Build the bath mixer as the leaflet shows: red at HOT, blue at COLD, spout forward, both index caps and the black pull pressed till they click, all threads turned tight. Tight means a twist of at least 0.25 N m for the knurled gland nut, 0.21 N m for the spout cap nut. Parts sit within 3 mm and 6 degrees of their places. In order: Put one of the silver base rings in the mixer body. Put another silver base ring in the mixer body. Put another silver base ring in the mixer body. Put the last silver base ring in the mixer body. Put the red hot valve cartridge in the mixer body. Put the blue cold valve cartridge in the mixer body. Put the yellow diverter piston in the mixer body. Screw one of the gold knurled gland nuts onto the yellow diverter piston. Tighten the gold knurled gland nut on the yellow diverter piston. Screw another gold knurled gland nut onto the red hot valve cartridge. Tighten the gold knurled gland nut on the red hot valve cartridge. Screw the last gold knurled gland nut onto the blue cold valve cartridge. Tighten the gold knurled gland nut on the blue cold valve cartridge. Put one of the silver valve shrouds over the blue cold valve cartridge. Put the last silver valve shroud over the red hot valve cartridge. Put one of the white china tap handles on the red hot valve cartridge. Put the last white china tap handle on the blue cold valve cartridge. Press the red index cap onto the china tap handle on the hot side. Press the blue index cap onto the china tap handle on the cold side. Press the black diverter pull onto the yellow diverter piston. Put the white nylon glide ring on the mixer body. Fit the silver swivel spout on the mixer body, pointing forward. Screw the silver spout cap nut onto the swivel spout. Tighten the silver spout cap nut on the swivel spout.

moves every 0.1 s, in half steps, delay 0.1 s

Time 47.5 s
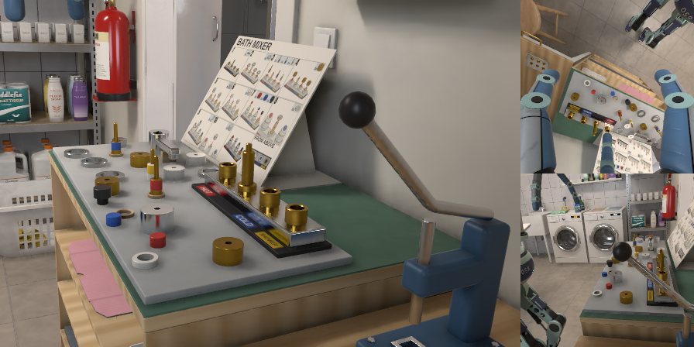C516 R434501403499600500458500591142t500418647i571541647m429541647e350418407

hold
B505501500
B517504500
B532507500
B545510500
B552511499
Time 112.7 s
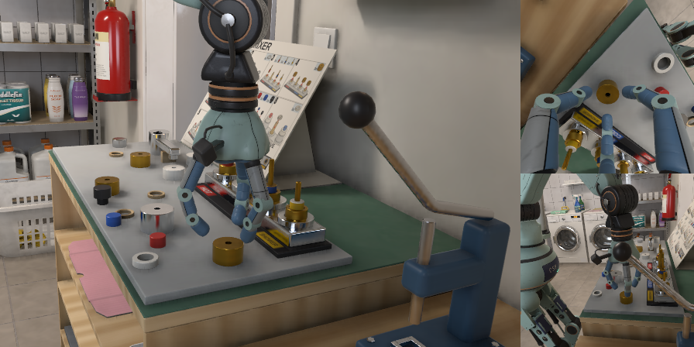C516 R493565413500600500432500573051t500467647i529516647m471517647e424452423

R500528500t500505500i496498500m504498500
R500516500t500505500i496498500m504498500
Rt500505500i496498500m504498500
Rt500505500i496498500m504498500
Rt500499500i500499500m504497500
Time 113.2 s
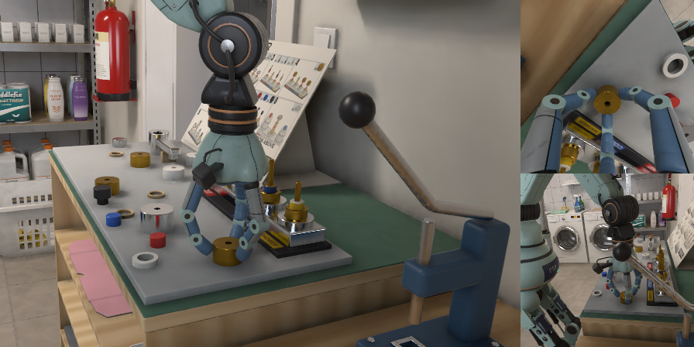C516 R494571414500600500432500573038t500474647i524514647m477514647e426455422

Rt500504498i495497498m505497498
Rt500511495i486492494m513493494
Rt500514494i483491492m515491492
Rt500513495i484491493
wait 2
R506476506500494500500
R514454511500488500500
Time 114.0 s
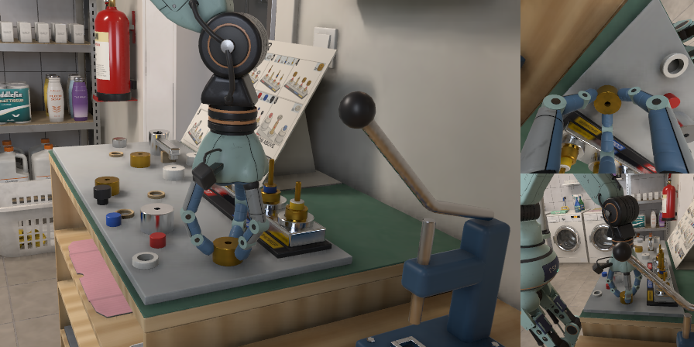C516 R494571414500600500432500573034t500475646i522513646m479512646e426455422

R529442523500478500500
R543436534500468500500t500513495i484490492m515491493
R550434540498462500500t500515494i482489491m517490491
R550436540498460500500t500517493i480488489m519489490
R548442536500464500500i479487489m520488489
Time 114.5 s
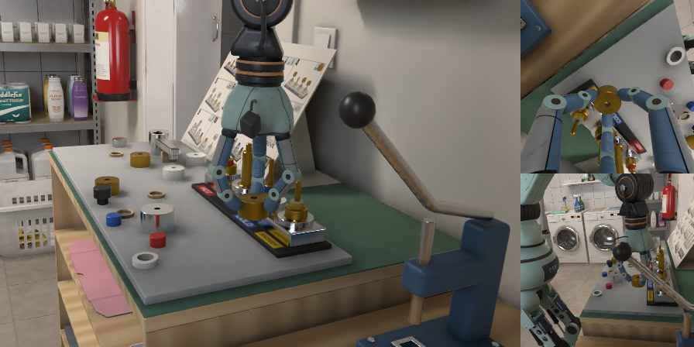C516 R503556421500600500416500555034t500475646i522513646m479512646e425454426

R541450532502468500500t500517493
R533470527500474500500
R527488521500480500500
R525502521500480500500
R525508519500482500500
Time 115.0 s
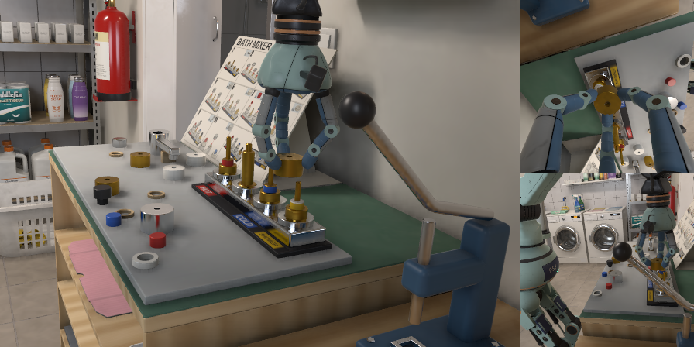C516 R513545429500600500404500529034t500475646i522513646m479512646e429461429

R514508511500490500500
hold
hold
hold
R502510498
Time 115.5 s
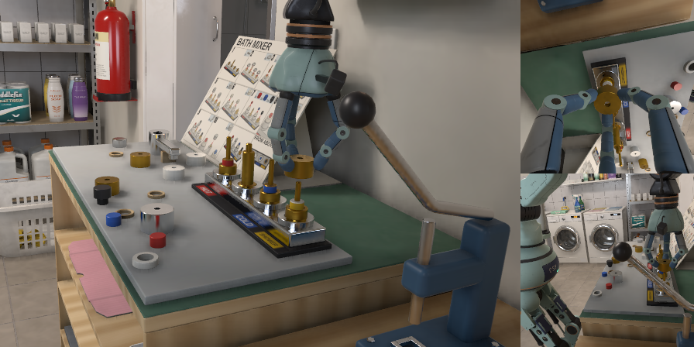C516 R516546431500600500402500521034t500475646i522513646m479512646e432466430

R502522498
R500530500
R500532500
R500528500
R500524500
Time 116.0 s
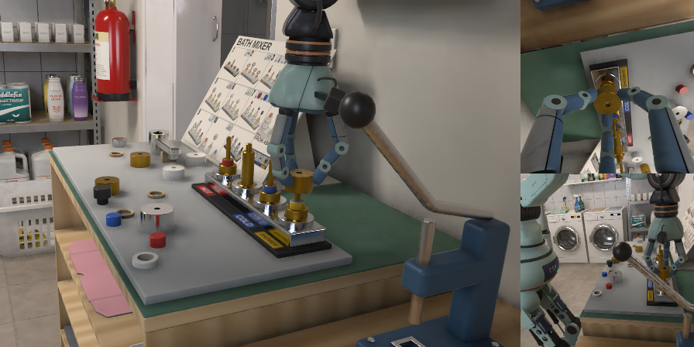C516 R516552431500600500402500521034t500475646i522513646m479512646e433468430

R500528500
R500532500
R500522502
hold
R500502500
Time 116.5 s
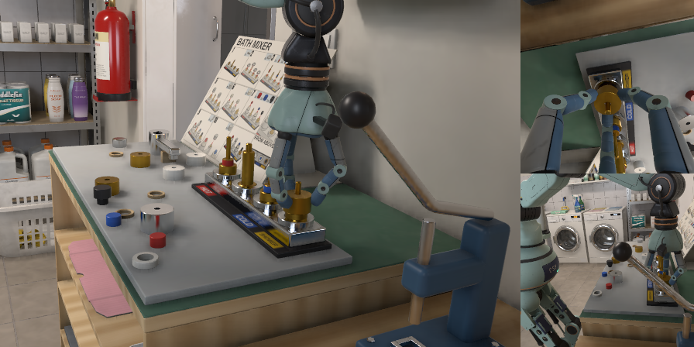C516 R517559431500600500402500521034t500476646i522513646m479512646e434471430

hold
R500502500500506500500t500520491i475485485m524485486
R500502500500546500500t500530483i464479473m535479474
R500502500502588500500t500532482i462478471m536478472
R500502500502606500500
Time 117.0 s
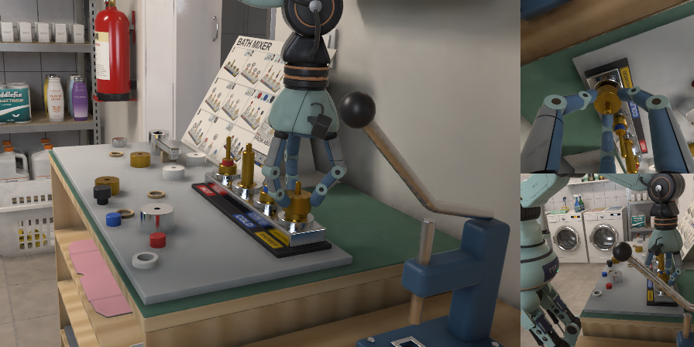C516 R517559431500600500410500544033t500476646i522512646m480512646e434470430

R500502500500608500500
R500502500500612500500
R500502500502610500500
R500502500502612500500
R498502500500610500500
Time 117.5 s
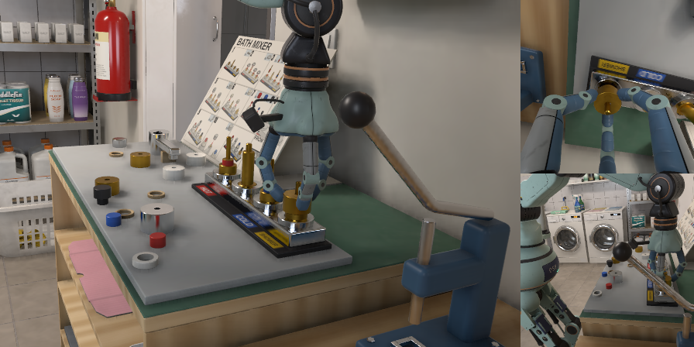C516 R517560431500600500492500600033t500476646i522512646m480512646e434470430

R500502502500612500500
R500502502502612500500
R500502502502612500500
R500502502502612500500
R500502502502610500500
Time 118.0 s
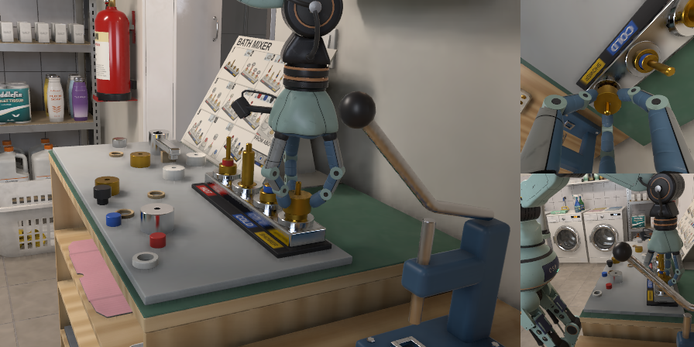C516 R516560431500600500582500557033t500476646i522512646m479512646e434470430

R500502502500610500500
R500502502500610500500
R500502502502612498500
R500502502502610498500
R502502502500612500500
